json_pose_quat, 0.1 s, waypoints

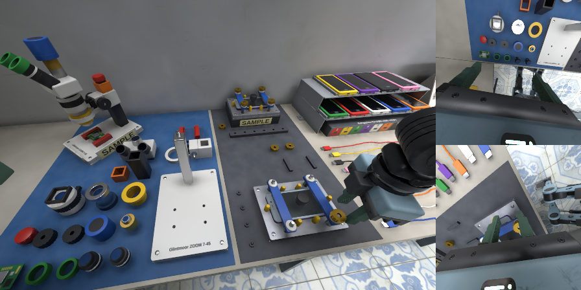R 368 -294 58, 1 0 -100, -97 23 -1, 36. L 334 299 265, 1 1 -100, 0 -100 -1, 110. Base. Camera 223 -3 412, 71 -2 -71, -3 -100 0
{"right": {"position": [0.368, -0.294, 0.058], "rotation": [0.004, -0.620, 0.784, -0.004], "gripper": 0.036}, "left": {"position": [0.334, 0.299, 0.265], "rotation": [0.004, -1.000, -0.001, -0.005], "gripper": 0.110}, "base": [0.000, 0.000, 0.000]}

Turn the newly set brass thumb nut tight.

{"right": {"position": [0.359, -0.278, 0.058], "rotation": [0.005, -0.624, 0.781, -0.002], "gripper": 0.037}, "left": {"position": [0.335, 0.300, 0.264], "rotation": [0.000, -1.000, -0.001, 0.000]}}
